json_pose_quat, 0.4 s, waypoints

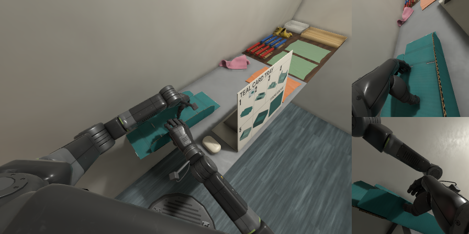R 382 130 875, 55 56 -62, 43 44 79, 32, tips 16 22 125, 21 70 125, 4 70 125, -12 71 122, -28 72 109. L 556 103 817, 2 0 -100, -97 22 -2, 83, tips 11 2 124, 21 -96 125, 4 -97 126, -12 -97 122, -28 -95 107. Base. Head 14 52. Camera 70 18 1411, 58 15 -80, 24 -97 0
{"right": {"position": [0.382, 0.130, 0.875], "rotation": [0.166, 0.342, 0.832, 0.404], "gripper": 0.032, "thumb": [0.016, 0.022, 0.125], "index": [0.021, 0.070, 0.125], "middle": [0.004, 0.070, 0.125], "ring": [-0.012, 0.071, 0.122], "little": [-0.028, 0.072, 0.109]}, "left": {"position": [0.556, 0.103, 0.817], "rotation": [0.007, -0.623, 0.782, -0.007], "gripper": 0.083, "thumb": [0.011, 0.002, 0.124], "index": [0.021, -0.096, 0.125], "middle": [0.004, -0.097, 0.126], "ring": [-0.012, -0.097, 0.122], "little": [-0.028, -0.095, 0.107]}, "base": [0.000, 0.000, 0.000], "head": [0.245, 0.909]}

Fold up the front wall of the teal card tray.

{"right": {"position": [0.393, 0.144, 0.864], "rotation": [0.168, 0.341, 0.832, 0.405], "gripper": 0.025, "thumb": [0.015, 0.029, 0.124]}, "left": {"position": [0.554, 0.102, 0.809], "rotation": [0.006, -0.625, 0.780, -0.008], "gripper": 0.078, "thumb": [0.020, -0.001, 0.125], "middle": [0.004, -0.095, 0.126], "little": [-0.028, -0.097, 0.106]}, "head": [0.249, 0.908]}
